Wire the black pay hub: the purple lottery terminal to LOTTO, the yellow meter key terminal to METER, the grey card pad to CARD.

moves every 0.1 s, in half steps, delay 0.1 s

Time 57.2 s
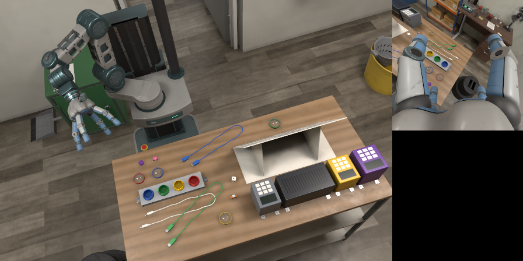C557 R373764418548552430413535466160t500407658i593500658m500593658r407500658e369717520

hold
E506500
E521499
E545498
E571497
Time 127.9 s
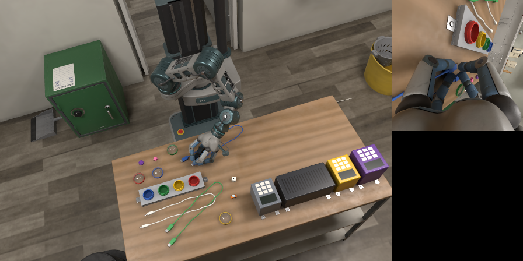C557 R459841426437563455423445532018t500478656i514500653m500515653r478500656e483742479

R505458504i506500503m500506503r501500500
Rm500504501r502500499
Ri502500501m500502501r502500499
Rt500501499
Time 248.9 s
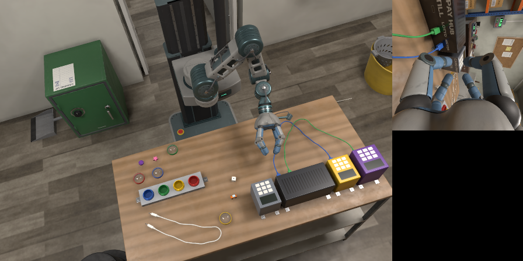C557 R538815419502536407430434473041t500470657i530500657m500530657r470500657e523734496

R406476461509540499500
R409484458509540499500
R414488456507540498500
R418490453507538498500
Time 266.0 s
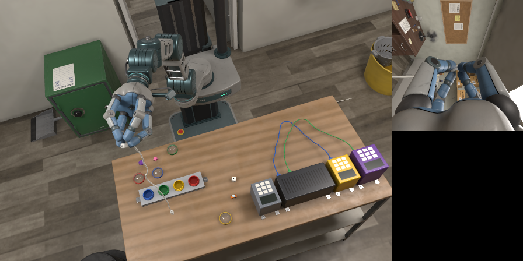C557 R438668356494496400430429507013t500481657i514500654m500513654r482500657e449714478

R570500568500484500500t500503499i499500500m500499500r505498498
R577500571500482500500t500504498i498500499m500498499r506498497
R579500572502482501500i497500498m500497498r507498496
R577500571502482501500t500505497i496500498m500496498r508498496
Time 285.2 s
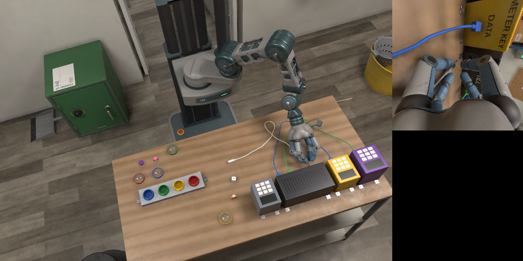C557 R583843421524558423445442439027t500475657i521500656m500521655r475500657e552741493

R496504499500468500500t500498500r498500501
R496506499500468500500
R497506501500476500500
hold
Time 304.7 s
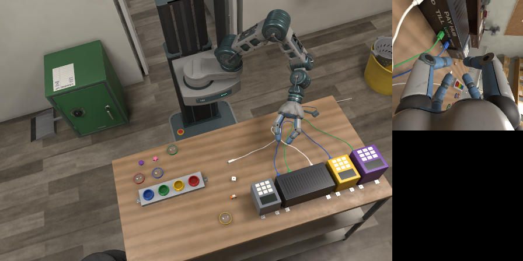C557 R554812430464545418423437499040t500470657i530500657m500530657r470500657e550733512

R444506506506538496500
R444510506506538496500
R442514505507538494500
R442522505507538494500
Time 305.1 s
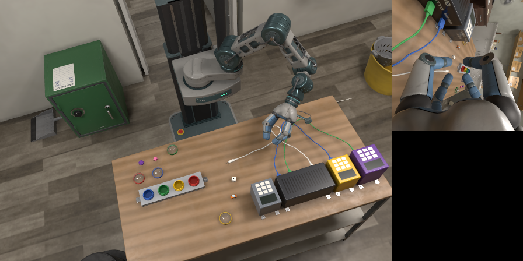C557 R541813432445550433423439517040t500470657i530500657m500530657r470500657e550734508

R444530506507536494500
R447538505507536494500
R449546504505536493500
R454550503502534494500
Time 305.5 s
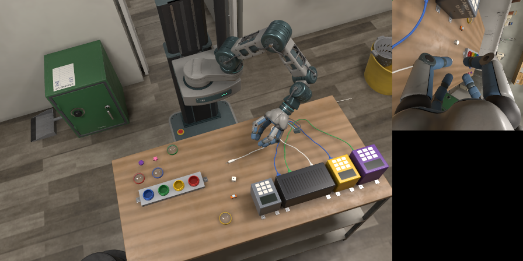C557 R529820434432555451427441535040t500470657i530500657m500530657r470500657e549737500

R463546503502528494500
R475534503501518496500
R489516502503508499500
hold
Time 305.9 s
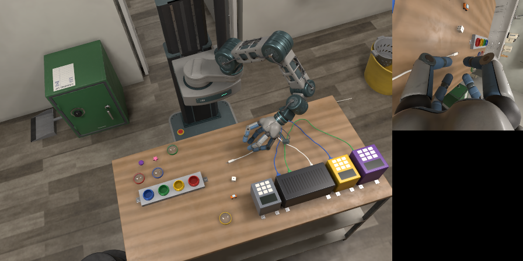C557 R521829435426558467433443548040t500470657i530500657m500530657r470500657e550742492

hold
hold
R477508487498502499500t500505500i495500500m500496500r505500500
R454516475
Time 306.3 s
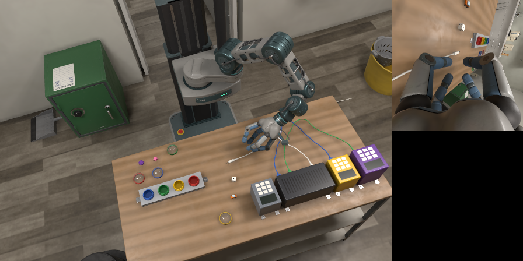C557 R521830435426558468434442548040t500470657i530500657m500529657r470500657e550742492

R433524467501504498500t500501500i498500500m500499500r501500500
R430528466501506498500t500506497i491500496m500491496r510500496
R437532469t500501500i499500500m500498500r501500500
R450532474500502500500t500505499i493500498m500494498r507500498
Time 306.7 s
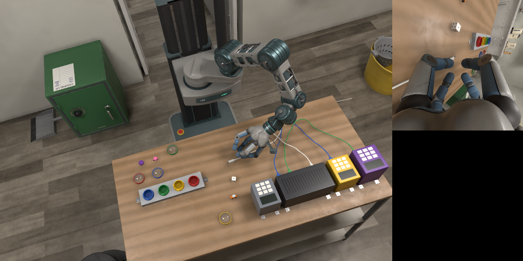C557 R507835428425559470435443551027t500477656i523500656m500523655r478500656e545743484

R465532484t500508496i487500494m500488495r513500494
R478530491t500498501i502500502m500503502r497500502
R485526494i507500503m500506503r493500503
R493520497
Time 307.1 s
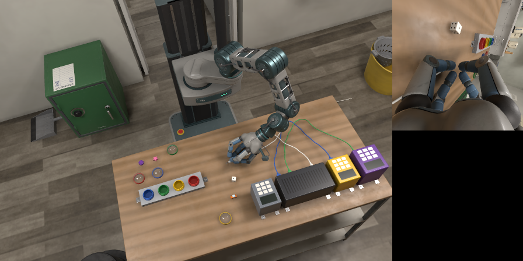C557 R501841425425559471436443551021t500479656i518500655m500519655r482500655e543746477

R496512499
R500504500
R500502500
Rr498500500
hold
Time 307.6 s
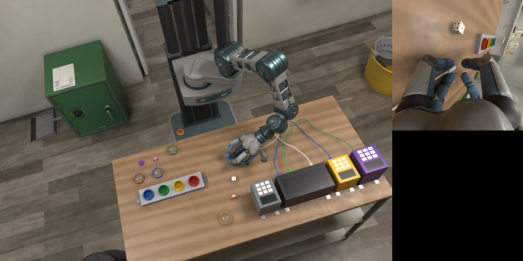C557 R500843425425559471436443551029t500476657i525500657m500524657r476500657e543748475

R500504500t500504500i496500500m500496500r504500500
R500508500r503500500
R500510500t500504500i495500500m500496500r503500501
R500508500i495500500m500496500r500500501
R500508500t500498501i495500500m500496500r497500501
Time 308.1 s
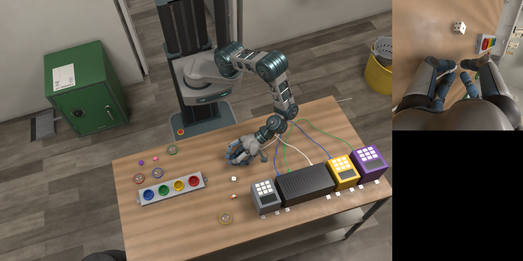C557 R500844425425559471436443551021t500481657i521500657m500521657r481500656e543749475

Rt500499500i499500499m500499499r499500500
Rt500503498i496500497m500496497r504500498
Rt500506498i492500496m500492496r508500497
R500502500t500505498i493500496
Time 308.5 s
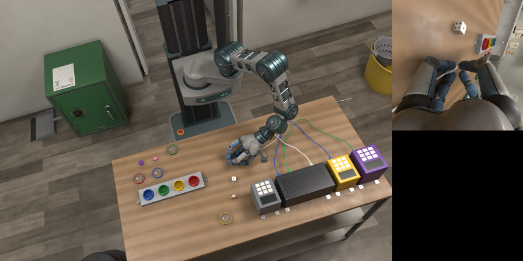C557 R500844425425559471436443551015t500482656i516500656m500516655r482500655e543749475

R500490500
R502470501i498500499
R506446502t500503499i500500501m500501500r506500497
R506448502t500501500i503500502m500503502r503500499
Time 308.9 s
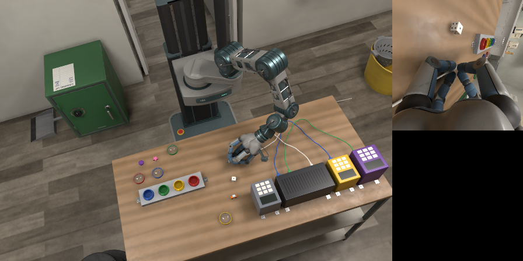C557 R500840425425559471436443551010t500482656i512500653m500512654r482500656e543747476

Ri504500502m500504502r502500500
R500494500r502500499
hold
hold
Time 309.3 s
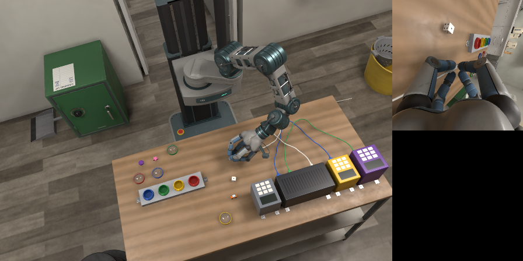C557 R501835425425559471435443551015t500481657i515500655m500515655r481500657e541742479

hold
R503488499500486500500
R505474498500470500500
R507468498500462500500
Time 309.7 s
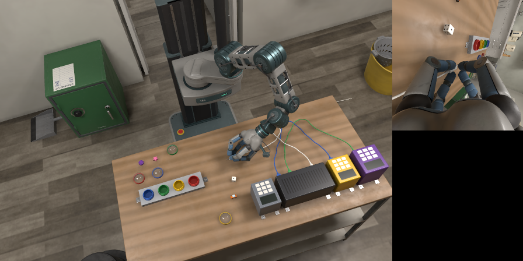C557 R501834425427559466432443547015t500481657i515500656m500516656r481500656e541741480

R508472497500460500500
R507474494500462500500
R508474497500462500500
R506476496500462500500
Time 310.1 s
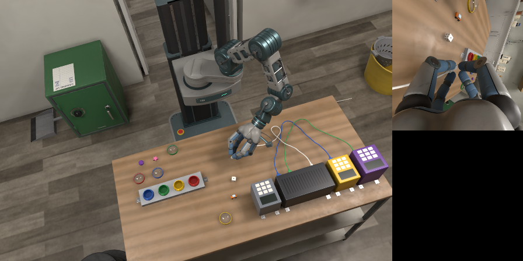C557 R503828424439559447422443526015t500481657i515500656m500516656r481500656e537732488

R504478495500462500500
R503478493500462500500e461470534
R504480491500462500500e458474537
R504480491500462500500r504500499e454474536
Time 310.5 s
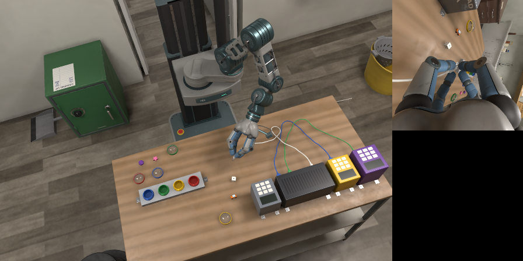C557 R505823422456559432418443503015t500481657i515500656m500516656r481500656e530725494

R504482489500462500500e451474532
R503482488500460500500e445474526
R503484488500460500500t500503499i499500499m500499499r504500498e442472522
R501486486501462498500t500504498i497500498m500498498r506500497e441474520
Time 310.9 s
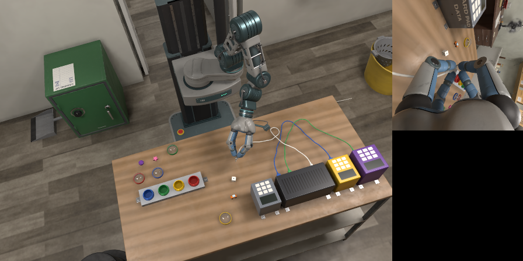C557 R506819419477559422421442480015t500481657i515500656m500516656r481500657e520720501

R502486484501462498500m500497498r507500497e443482521
R502488484502460501500t500505497i496500498m500497498r507500496e446488518
R501488481500460500500m500496499r508500496e450494508
R502486477501460498500i497500499m500497499e452498490
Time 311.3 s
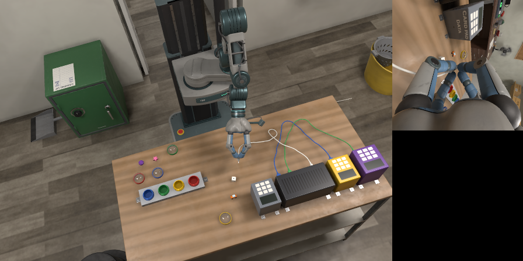C557 R507817416498559419429442459011t500482656i512500654m500513653r482500656e508716505

R502488477501460498500e453508484
R503490475501460498500e455516478
R502492479501458498500e453518471
R501494477500458500500e454518463
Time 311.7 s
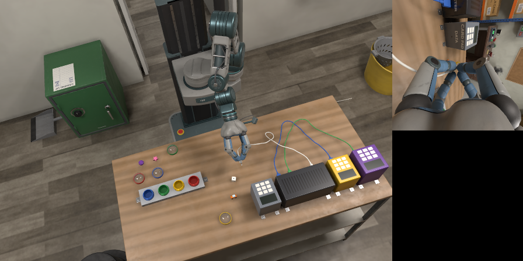C557 R508814412521559422443442442010t500482656i511500654m500512653r482500656e499717503

R499496474500460500500
R501496475501460498500
R499496474501460498500t500504499i499500500m500499500r507500497
R500498472501460498500t500504498i499500499m500499499r508500496
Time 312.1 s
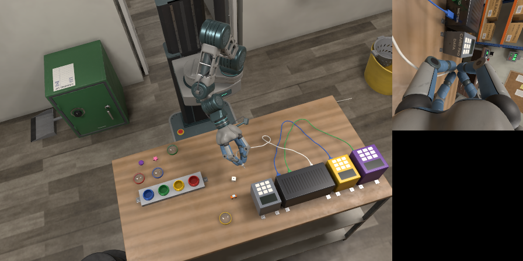C557 R509813407542559431461442428010t500482656i511500654m500512653r482500656e491721495

R500500472500460500500t500504499i500500499m500500499r506500498
R500500472500460500500t500503499i501500500m500501500r505500498
R499500470500460500500t500504498i499500500m500500501r506500497
R500500466501462498500t500503499i500500501m500500501
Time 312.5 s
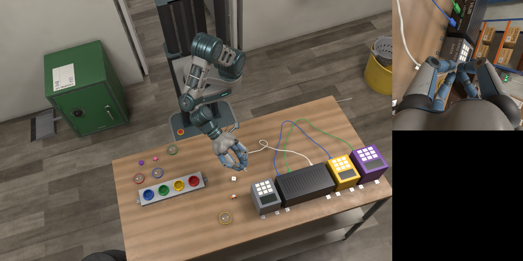C557 R509812401560559445484442420012t500482657i512500654m500513653r482500656e483726483

R501500464501464498500t500501500i503500502m500503502r502500499
R502500458500476500500
R502500456500488500500
R503500471t500502499
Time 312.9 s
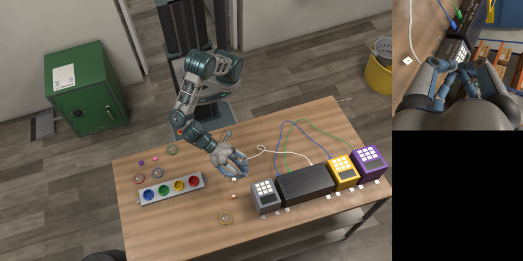C557 R510812393570559460501443418015t500481657i514500655m500515655r481500656e476732469

hold
hold
hold
hold
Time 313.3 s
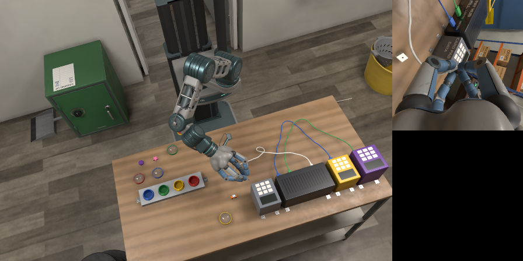C557 R510812391570559460502443418015t500481657i515500655m500516656r481500656e475734466

R514508492
R527518485
R533522481
R528520483
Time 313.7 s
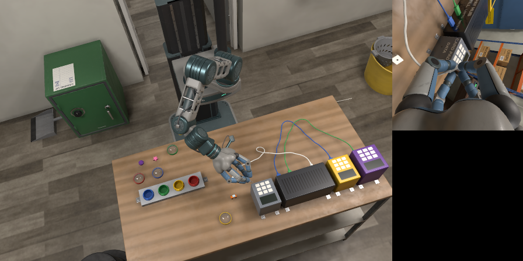C557 R514815389570559460502443418015t500481657i515500655m500516656r481500656e476735465

R523514485
R520514488
R511514494
R503512499
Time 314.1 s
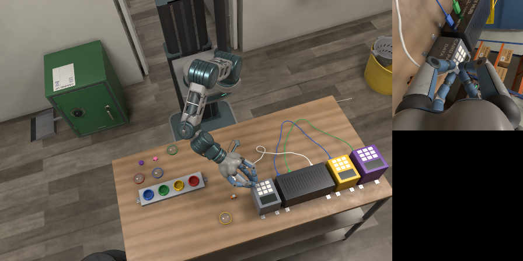C557 R519818386570559460501443418015t500481657i515500655m500516656r481500656e478737462

R500506500
hold
R500502500
Rt500502499
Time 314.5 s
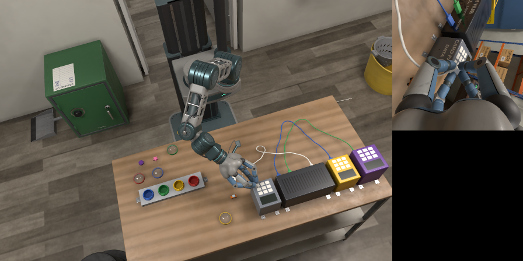C557 R519819386570559460501443418015t500482657i515500655m500516656r481500656e478738461

Ri499500499m500499499r504500498
R500504500
R500506500r503500499
R498510499i501500500e500510500
R498512499m500501501
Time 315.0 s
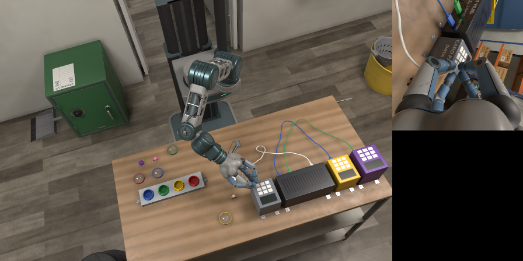C557 R519819386570559460501442418013t500482656i514500655m500514655r482500656e478738461

R500514500i502500501m500502501r501500500
Rt499500500
Ri502500501
Rm500502500r500501500
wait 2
R500506500t500499501m500501501r500501501
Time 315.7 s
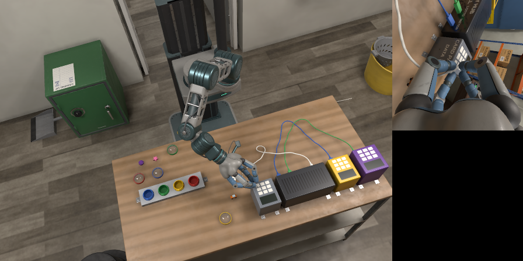C557 R519820386571558460501442419016t500483656i517500656m500517655r482500656e478739461

R500498500
Rr500501501
R499500502r500501500
R499506502i501500501
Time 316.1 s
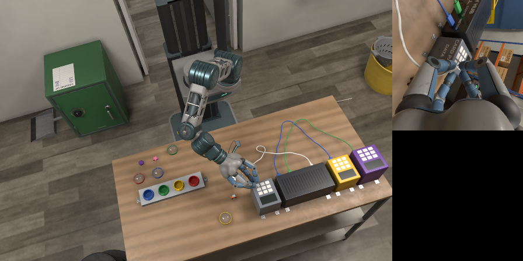C557 R519819386570559460501443418018t500482657i517500656m500518656r481500657e478739461

R500510500
R500510500
R500508500
hold
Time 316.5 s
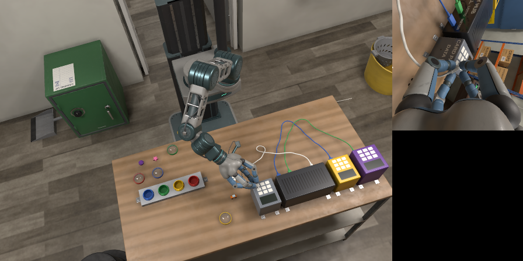C557 R519821386570559460501443418018t500481657i518500657m500518656r481500657e478739461

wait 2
Rt500503498i496500498m500496498r505501498
Rt500505497i492500496m500492496r509501496
Rt500505497r509501496
Rt500504498i497500498m500496498r507501497
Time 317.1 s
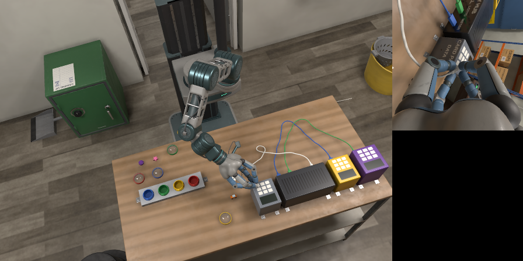C557 R519821386570559460501443418014t500482656i514500655m500515655r482500656e478739461

Rt500502500i502500501m500502501r503501499
R500498500t500501500i504500502m500504502r502501499
R500492500r502501499
R499488504m500502501r503501499
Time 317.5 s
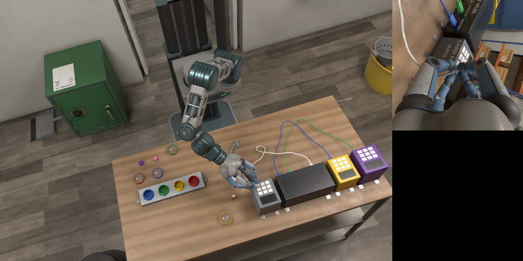C557 R519821386570559460501443418013t500482657i513500655m500514654r481500656e478739461

R492486525500504500500r503501499
R487488549500510500500r503501499
R488492564500522500500r504501499
R490498565500532500500
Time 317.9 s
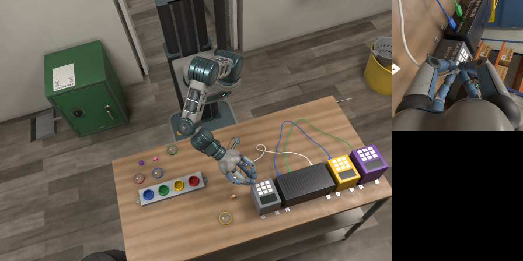C557 R517818391569559458499443418015t500482657i515500655m500516655r481500657e479736466

R496504561500538500500i499500500r504501498
R500510556500540500500t500503499m500498500r505501498
R509520549502540501500t500504498i497500498m500497499r506501497
R516528543502540501500i497500498m500497498r507501497
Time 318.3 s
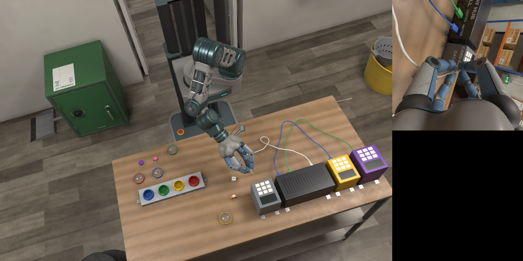C557 R516819403556558441477442422015t500482657i515500655m500515655r481500657e484728482

R522538532502540501500t500505498i496500498m500497498r508501496
R524544520500538500500t500505498i496500498m500497498r509501496
R527550498499534502500i497500499r509501496e552514488
R526552478499530502500r508501496e556524472
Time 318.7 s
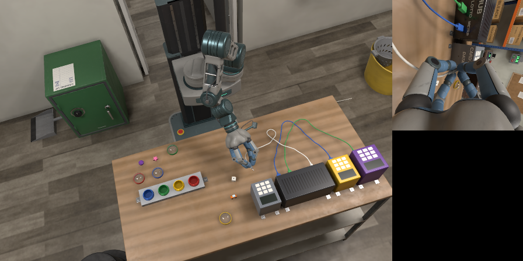C557 R519826410537558428456443431011t500482657i512500654m500512654r482500656e493726487

R523542464500518500500r508501496
R515532461
R506518472
hold
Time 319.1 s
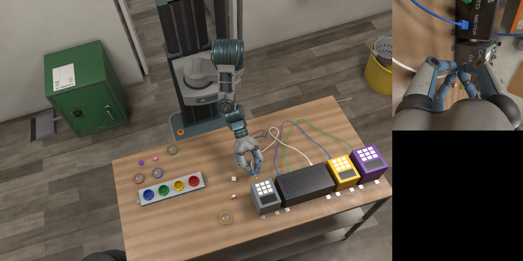C557 R523835404527559424447443438011t500482657i511500654m500512653r482500656e500732480

Rt500504498i500500499m500499500r507501497
Rt500502500i503500502m500503502r503501499
Rt500501500i504500502m500504502r502501499
R504502495r503501499
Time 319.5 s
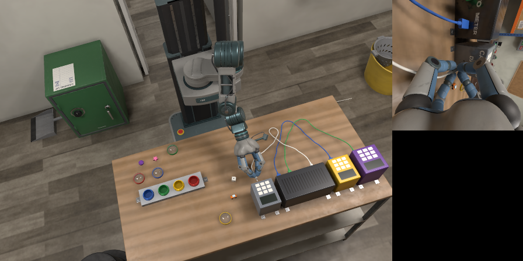C557 R523836403527559424447443437012t500482657i512500654m500513654r482500656e501732479

R510504487501502496500r503501499
R512504481r503501498
R512504481r504501498
R506502485
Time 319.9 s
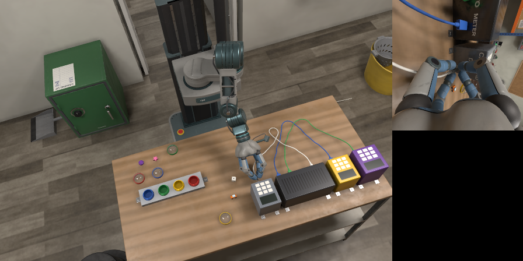C557 R525837400527559424446444438015t500481657i515500655m500516655r481500657e502733478

R505500487
R502498490r503501499
R501500492
R500500494
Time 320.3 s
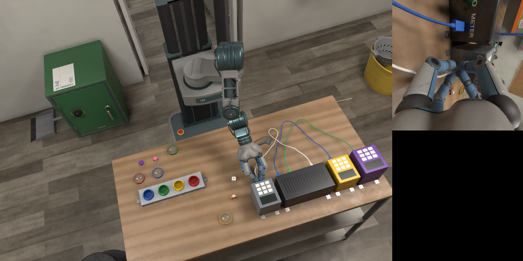C557 R526837398527559424445444438015t500481657i515500655m500516655r481500657e503734476

R503500493r504501498
R503498493r504501498
Rm500499500r504501499
Rm500500501r503501499
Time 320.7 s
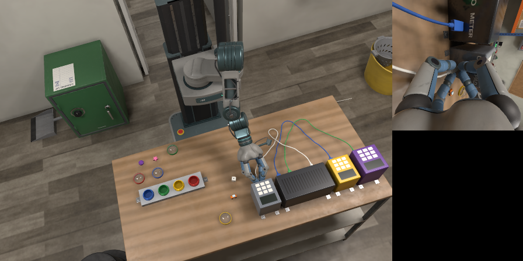C557 R527837396527559424446444437015t500481657i515500655m500516655r481500656e503734476

Rt500503498i499500499m500499499r504501498
Rt500504498i498500499m500498499r505501498
Rt500506497i494500497m500494497r509501496
R500500496t500514493i484500491m500484491r520501489
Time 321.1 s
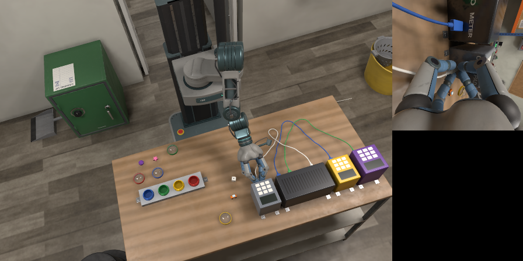C557 R527837396527559424446444437014t500482657i514500655m500515655r481500656e503734476

R501500492t500523486i473500480m500472480r533501477
R503500488t500526483i470500476m500470476r538501472
R504498484r537501472
R504498484r537501472
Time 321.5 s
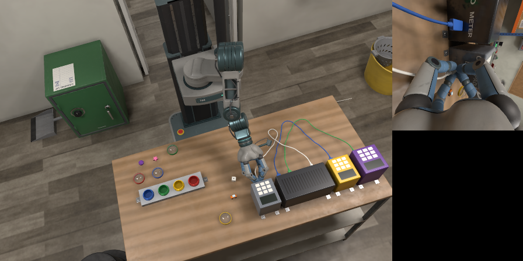C557 R527837395527559424446444437006t500484655i508500652m500509652r484500655e504734475

R505496483r537501472
R504496480
R504496478498500499500
R504496478
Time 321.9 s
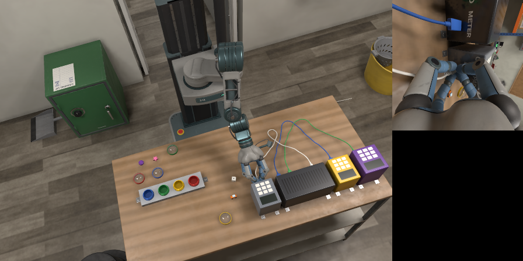C557 R527837394527560425446445437005t500484655i508500652m500509652r484500655e504735475

R505496483
hold
hold
R501498492t500513493i485500490m500484490r520501488
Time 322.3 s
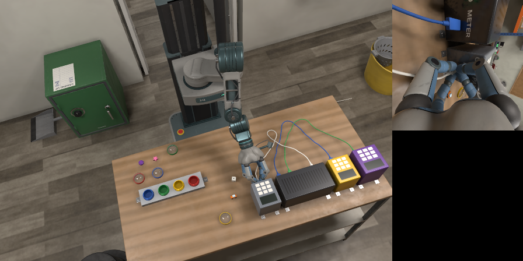C557 R527837393527560425446445436005t500484655i508500652m500509652r484500655e504735474

R500500500494500498500t500501500i499500500m500500501r501500500
R498506510486502497500t500498500i502500500m500502500r498500500
R496510520476504495500
R494512528472504494500
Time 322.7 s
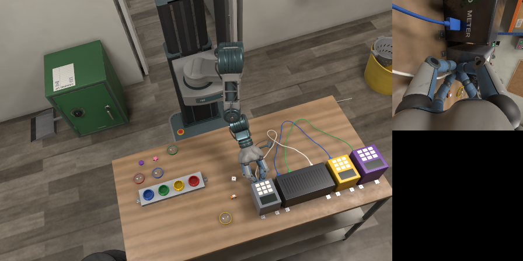C557 R527837394527554421444442441011t500482656i511500653m500512653r481500656e504736474

R493512529471504493500
R494510528471506493500
R492510525472506494500i502500500m500502500
R493506517483504495500t500498501i506500502m500506502r499500501
